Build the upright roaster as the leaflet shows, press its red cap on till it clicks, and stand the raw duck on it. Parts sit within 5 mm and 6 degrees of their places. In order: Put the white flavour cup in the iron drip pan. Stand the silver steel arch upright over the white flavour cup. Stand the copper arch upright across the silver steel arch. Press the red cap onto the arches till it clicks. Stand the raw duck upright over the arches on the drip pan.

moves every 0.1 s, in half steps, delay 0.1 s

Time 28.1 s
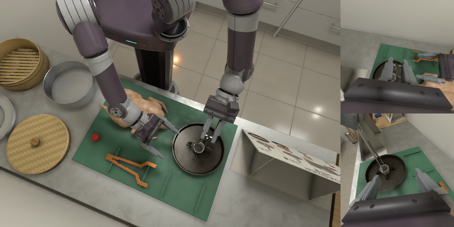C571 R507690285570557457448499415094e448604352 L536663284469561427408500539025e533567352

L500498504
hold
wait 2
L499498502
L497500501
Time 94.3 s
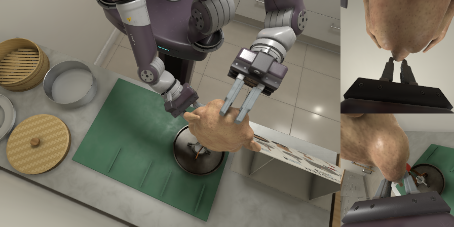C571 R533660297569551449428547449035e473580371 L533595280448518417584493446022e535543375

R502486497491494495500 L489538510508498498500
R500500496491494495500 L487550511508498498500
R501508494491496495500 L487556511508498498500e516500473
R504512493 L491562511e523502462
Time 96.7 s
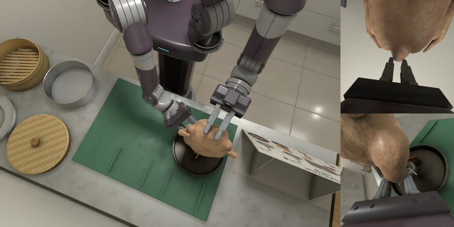C571 R533700299572549450430550448035e477611360 L532636280450521416585492447022e554557342

R507462488 L495508513505502499500
hold
L493510512
R502468485 L493514512504500500500
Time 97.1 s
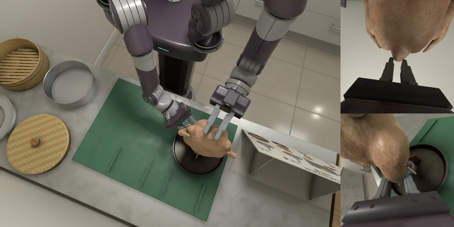C571 R533700299572549450430550449035e477612360 L532636280450521416584492447022e554557342

R500474484489498498500 L493520512503500502500
R500478484489498498500 L493524512
R502478485 L493524512
R504478486 L493524512
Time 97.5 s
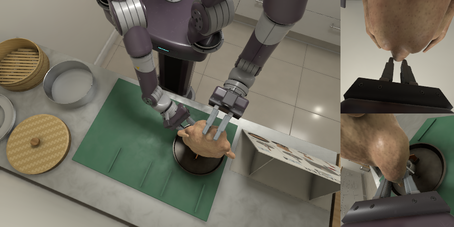C571 R532703299571550451430549448035e477614359 L532639280450520416585492448022e556560339

R505478487 L493524512
R507478488 L493524512
R508476486 L493524512
R505478487 L493524512
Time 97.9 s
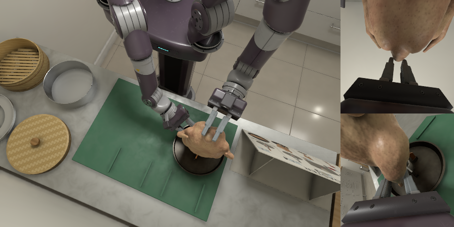C571 R532705299572549451430549447035e477616358 L532641280450518415585491448021e557562337

hold
R495488504502500501500 L501498498500500500500
L501498498
hold
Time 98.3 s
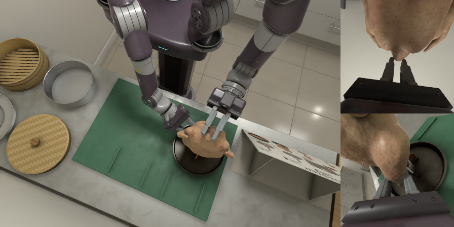C571 R532704299572549451430549447035e477615359 L532641280450517415585491448019e557563337

L495500504503500499500
hold
R498492499 L497502505
R498492496 L496504507
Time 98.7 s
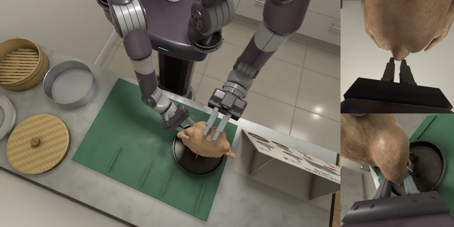C571 R532704299572550451430549448035e477615359 L532641280450517415585490448018e557562337

R496494495 L494506506
R495496497 L494510506
R495498497 L494512506
R497500498 L494514506
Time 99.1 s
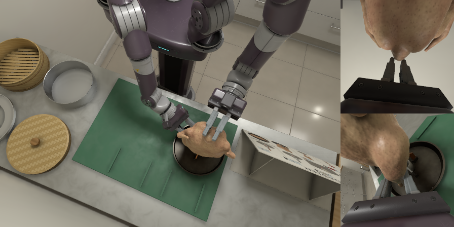C571 R532704299572549451431549447035e477616358 L532641280450516415585490449018e558563336

R497502498 L495516504
R496504500
L496516502
hold
